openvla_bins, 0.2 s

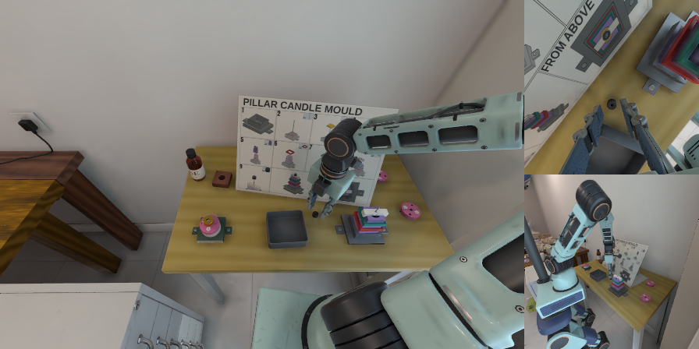R 174 104 659, 0 64 77, 71 54 -45, 35. Base. Camera 622, 0 -64 -77

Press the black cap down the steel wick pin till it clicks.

128 135 136 128 128 128 64 128 128 128
